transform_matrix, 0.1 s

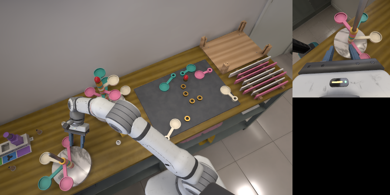R 471 442 181, -54 42 -73, 60 80 1, 48. Base. Camera 33 199 1193, 46 -17 -87, -42 -91 -5
matrix: -0.588 0.600 -0.542 0.471 0.432 0.800 0.417 0.442 0.684 0.011 -0.730 0.181; gripper: 0.048
base: 0.000 0.000 0.000

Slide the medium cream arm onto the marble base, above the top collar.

matrix: -0.622 0.571 -0.536 0.462 0.430 0.821 0.376 0.385 0.654 0.003 -0.756 0.180
